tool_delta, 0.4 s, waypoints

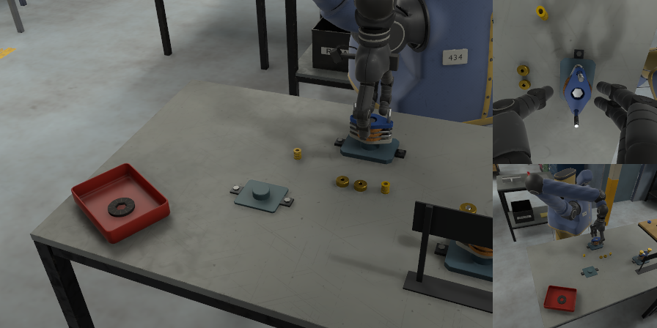R 209 688 1062, 1 100 0, 42 -1 91, 75, tips 0 -50 174, 15 48 176, -15 47 176. Base. Camera 773, -5 59 80, 100 8 0

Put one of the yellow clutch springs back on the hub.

R481460439500500500496t500502500i500499500m500498500 B500500500
